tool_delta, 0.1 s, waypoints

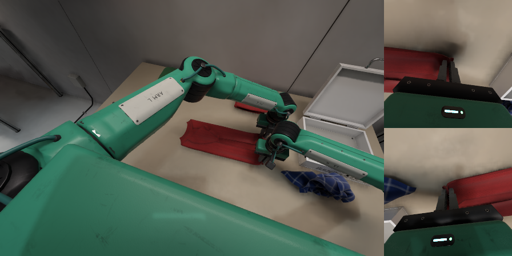R 310 626 264, 3 100 1, -94 3 33, 7. L 348 626 392, 3 100 -2, 94 -3 -33, 7. Base. Head 20 55. Camera 1467, 0 82 57, 100 0 0

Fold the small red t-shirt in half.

R502517455497501500501 L498483455494498500500 B500500499 E496498
